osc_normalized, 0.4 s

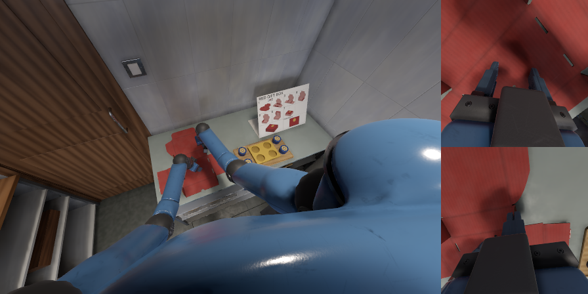R 646 -113 75, 24 -1 -97, 2 -100 1, 2. L 534 -20 19, 21 -28 -94, -81 -59 0, 60. Base. Camera 90 -24 898, 51 -19 -84, -35 -94 0

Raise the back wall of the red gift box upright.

[-0.099, -0.001, 0.051, -0.008, 0.001, -0.003, 0.93, 0.000, 0.000, 0.000, 0.000, 0.000, 0.000, -0.28, 0.000, 0.000, 0.000]
